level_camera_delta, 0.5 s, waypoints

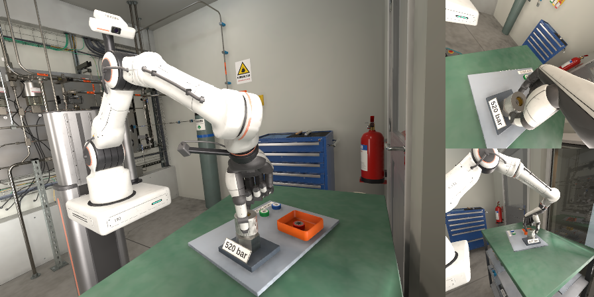R 33 257 528, 2 100 -1, 19 0 98, 39, tips 21 24 176, 22 108 178, 9 62 105, -14 57 94, -30 56 85. Base. Camera 364, -1 14 99, 99 10 0

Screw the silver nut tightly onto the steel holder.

R499501499500500502493t500506500i500495500m500500500r500500500l500500500 B500500500
